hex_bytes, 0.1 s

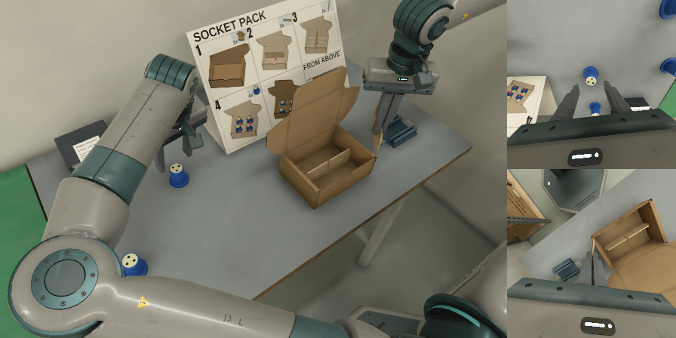R 283 569 577, 0 100 0, -99 0 12, 2. L -175 612 524, -17 97 19, -75 0 -66, 61. Base. Camera 694, 0 78 63, 100 0 0

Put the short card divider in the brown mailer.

83B87180280A7F5719FF980080080080080080086F800800800
